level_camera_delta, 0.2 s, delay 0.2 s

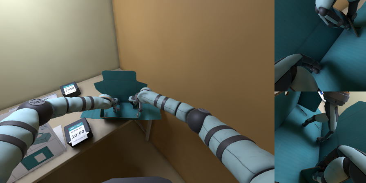R -24 597 493, 10 97 23, -87 -2 49, 0, tips 11 31 104, 17 40 105, 3 41 104. L -151 625 486, 1 100 2, -20 2 -98, 63, tips 13 -1 104, 18 -76 105, 3 -76 106. Base. Head -2 40. Camera 1440, 0 69 73, 100 0 0

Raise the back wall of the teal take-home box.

R481511501499497499501t506532482i498479487m501490495 L477502499500498500499t500499500i500500500m500500499 B499488487
